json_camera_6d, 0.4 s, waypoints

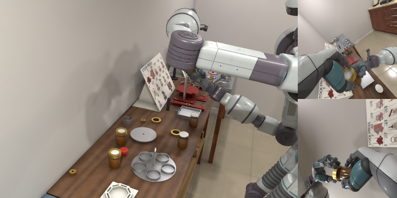R 244 -184 1583, -40 -42 -81, -76 -33 55, 48, tips 21 25 153, 34 92 154, 8 93 154. L 239 -236 1554, -7 90 44, -43 37 -82, 49, tips 24 -21 153, 34 -92 155, 8 -90 154. Base. Camera 862, 7 -90 -43
{"right": {"position": [0.244, -0.184, 1.583], "rotation": [0.504, -0.843, 0.188, -0.765, -0.334, 0.551], "gripper": 0.048, "thumb": [0.021, 0.025, 0.153], "index": [0.034, 0.092, 0.154], "middle": [0.008, 0.093, 0.154]}, "left": {"position": [0.239, -0.236, 1.554], "rotation": [0.899, 0.251, -0.359, -0.431, 0.368, -0.823], "gripper": 0.049, "thumb": [0.024, -0.021, 0.153], "index": [0.034, -0.092, 0.155], "middle": [0.008, -0.090, 0.154]}, "base": [0.000, 0.000, 0.000]}

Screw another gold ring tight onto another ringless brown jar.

{"right": {"position": [0.245, -0.184, 1.582], "rotation": [0.503, -0.843, 0.189, -0.766, -0.334, 0.549], "gripper": 0.033, "thumb": [0.025, 0.058, 0.144], "index": [0.032, 0.074, 0.150], "middle": [0.008, 0.075, 0.149]}, "left": {"position": [0.243, -0.236, 1.556], "rotation": [0.409, 0.425, -0.808, -0.910, 0.124, -0.396], "gripper": 0.034, "thumb": [0.025, -0.057, 0.144], "index": [0.032, -0.074, 0.151], "middle": [0.008, -0.075, 0.149]}, "base": [0.000, 0.000, 0.000]}
